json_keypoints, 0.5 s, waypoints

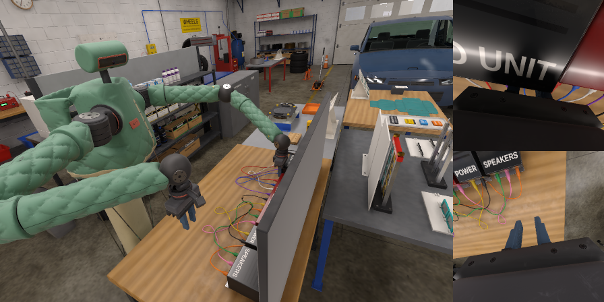R 542 -568 281, 0 0 -100, -41 -91 0, 26. L 920 12 41, -1 0 -100, -42 -91 0, 26. Base. Camera 756 -1053 814, -12 86 -49, 99 8 -10
{"right": {"points": [542.7, -568.2, 400.6, 551.7, -547.2, 280.6, 532.9, -588.6, 280.6]}, "left": {"points": [920.6, 11.3, 161.0, 910.1, -9.1, 41.0, 929.0, 32.3, 41.0]}, "base": [0.0, 0.0, 0.000]}

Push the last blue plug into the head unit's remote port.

{"right": {"points": [542.0, -567.6, 401.2, 551.1, -547.0, 281.1, 532.2, -588.4, 281.2]}, "left": {"points": [911.5, 16.4, 199.1, 901.6, -4.3, 79.2, 920.4, 37.2, 79.1]}, "base": [-0.2, 0.2, 0.001]}
